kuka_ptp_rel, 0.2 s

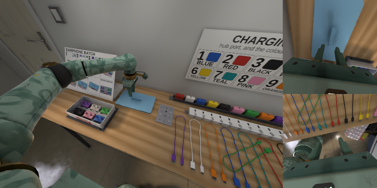R joints 121 108 -94 136 140 -128 74, 304 -439 931, 1 0 -100, 0 -100 0, 56. L joints 96 38 -89 82 117 -103 -13, 592 235 831, 0 0 -100, -100 -1 0, 34. Torso joints 219. Base. Camera 196 27 1255, 67 24 -70, 34 -94 0

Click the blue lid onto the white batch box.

L: PTP_REL {A1 -0.94, A2 -1.71, A3 -0.20, A4 -0.52, A5 -1.24, A6 1.03, A7 0.79}
